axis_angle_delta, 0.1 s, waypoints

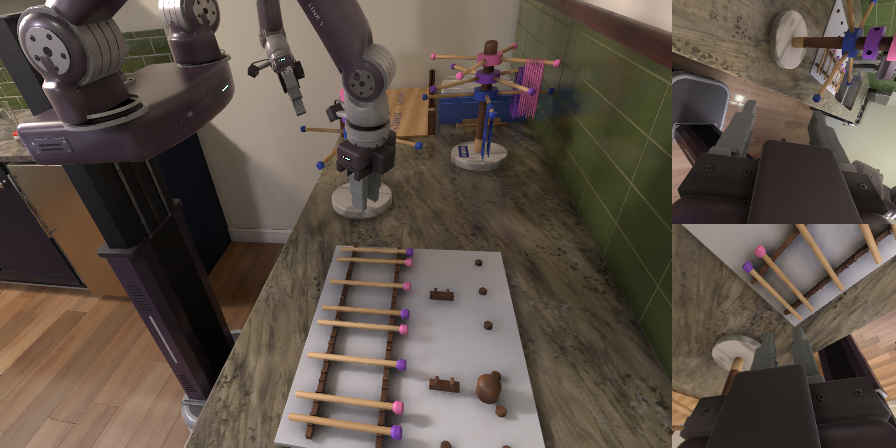R 470 -156 154, -10 14 -99, -59 -80 -5, 23. L 258 266 203, 38 -67 -64, 12 -66 75, 66. Base. Camera 537 -739 508, -18 80 -57, 98 14 -11

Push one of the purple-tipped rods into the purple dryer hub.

right position: -0.2 0.6 -7.4; rotation: 0.11 0.01 0.99 30.7
left position: 0.0 0.0 0.0
base: 0.0 0.0 0.0
